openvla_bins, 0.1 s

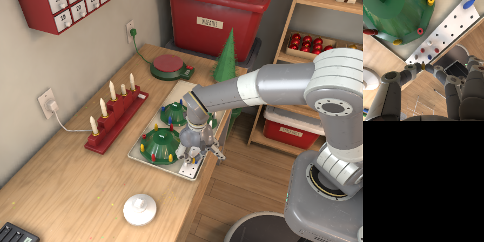R 45 135 1016, -3 70 72, 95 -21 25, 7, tips 0 -17 176, 30 108 170, 0 14 178, -30 106 172. Camera 896, 3 -70 -72

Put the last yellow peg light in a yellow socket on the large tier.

124 113 135 127 145 146 0 128 128 128 128 125 130 128 128 128 128 128 128
